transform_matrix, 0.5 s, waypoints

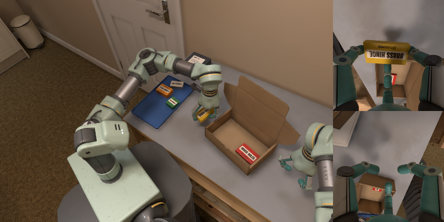R 531 -314 136, 0 0 -100, -99 16 0, 44, tips 0 -30 132, 26 15 133, -26 15 133. L 487 83 123, -1 1 -100, 81 58 0, 67, tips 0 54 148, 53 -32 147, -7 -6 144. Base. Camera 62 -367 978, 27 55 -79, 79 -59 -14
right matrix: -0.159 -0.987 -0.001 0.531 -0.987 0.159 -0.004 -0.314 0.004 0.000 -1.000 0.136; gripper: 0.044; thumb: 0.000 -0.030 0.132; index: 0.026 0.015 0.133; middle: -0.026 0.015 0.133
left matrix: -0.582 0.813 -0.007 0.487 0.813 0.582 0.007 0.083 0.010 -0.002 -1.000 0.123; gripper: 0.067; thumb: 0.000 0.054 0.148; index: 0.053 -0.032 0.147; middle: -0.007 -0.006 0.144
base: 0.000 0.000 0.000

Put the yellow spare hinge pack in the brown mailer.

right matrix: -0.160 -0.987 0.000 0.531 -0.987 0.160 -0.004 -0.315 0.004 0.000 -1.000 0.135; gripper: 0.045; thumb: 0.000 -0.031 0.133
left matrix: -0.581 0.814 -0.001 0.528 0.814 0.581 0.005 -0.023 0.004 0.002 -1.000 0.089; gripper: 0.052; thumb: 0.000 0.044 0.148; index: 0.044 -0.025 0.148; middle: -0.002 -0.001 0.141
